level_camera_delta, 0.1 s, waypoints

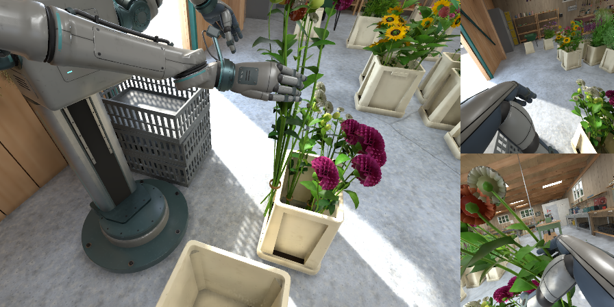R 128 242 512, 65 49 58, 76 -31 -58, 76, tips 14 4 122, 21 97 121, 4 93 123, -12 91 119, -28 104 96. L 22 228 742, 44 90 -8, -18 0 -98, 93, tips 15 10 122, 21 -103 119, 4 -105 123, -13 -106 119, -28 -102 98. Camera 1146, 2 68 73, 100 -2 0

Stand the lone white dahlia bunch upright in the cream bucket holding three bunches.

R516497524506500506485t500515500i501498501m501494500r500500500l500500500 L500500500500500500500m500500500
